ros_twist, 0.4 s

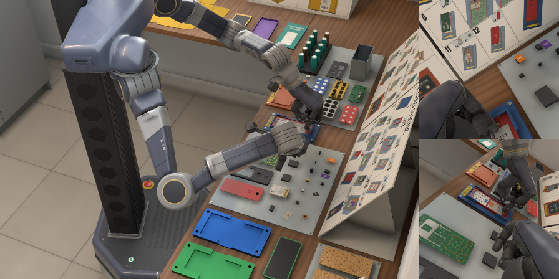R 461 -204 818, -13 6 -99, 33 95 1, 30, tips 15 16 107, 16 78 107, 7 43 74, -10 40 66, -21 39 60. L 532 -24 785, -2 -12 -99, -95 32 -2, 0, tips 21 -44 80, 18 -47 124, 6 -44 74, -10 -40 66, -22 -38 59. Base. Camera 439 -1351 1992, -11 72 -69, 99 10 -6

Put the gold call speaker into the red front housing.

right_twist: {linear: {x: -0.126, y: 0.103, z: -0.043}, angular: {x: 0.00, y: 0.00, z: -0.02}}
right_gripper: {position: 0.029}
right_thumb: {thumb_x: 0.000, thumb_y: 0.000, thumb_z: 0.000}
right_index: {index_x: 0.000, index_y: 0.000, index_z: 0.000}
right_middle: {middle_x: 0.000, middle_y: 0.000, middle_z: 0.000}
right_ring: {ring_x: 0.000, ring_y: 0.000, ring_z: 0.000}
right_little: {little_x: 0.000, little_y: 0.000, little_z: 0.000}
left_twist: {linear: {x: 0.000, y: 0.001, z: 0.000}, angular: {x: 0.00, y: 0.00, z: 0.00}}
left_gripper: {position: 0.000}
left_thumb: {thumb_x: 0.000, thumb_y: 0.000, thumb_z: 0.000}
left_index: {index_x: 0.000, index_y: 0.000, index_z: 0.000}
left_middle: {middle_x: 0.000, middle_y: 0.000, middle_z: 0.000}
left_ring: {ring_x: 0.000, ring_y: 0.000, ring_z: 0.000}
left_little: {little_x: 0.000, little_y: 0.000, little_z: 0.000}
cmd_vel: {linear: {x: 0.000, y: 0.000}, angular: {z: 0.000}}
